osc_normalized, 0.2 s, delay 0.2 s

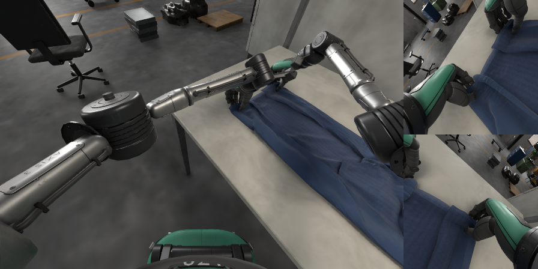R 703 -308 16, -6 -4 -100, 82 57 -7, 15, tips 15 31 124, 21 62 125, 4 59 126, -12 59 122, -28 62 109. L 592 -147 16, -7 -2 -100, -99 -12 8, 13, tips 15 -31 124, 21 -60 126, 4 -59 125, -13 -58 122, -28 -61 109. Base. Head 0 45. Camera 150 0 446, 58 0 -81, 0 -100 0

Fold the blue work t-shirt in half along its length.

[-0.012, -0.008, 0.001, 0.000, 0.000, 0.000, 1.00, 0.000, 0.014, 0.000, 0.000, -0.025, 0.001, -0.001, -0.021, -0.003, 0.000, -0.025, 0.001, -0.001, -0.026, 0.000, -0.012, 0.000, -0.006, 0.000, 0.000, 0.000, 1.00, 0.001, -0.007, 0.000, 0.001, 0.015, 0.000, 0.000, 0.022, -0.004, 0.000, 0.025, 0.000, -0.001, 0.024, 0.000, 0.000, 0.000, 0.000, 0.000, 0.000]
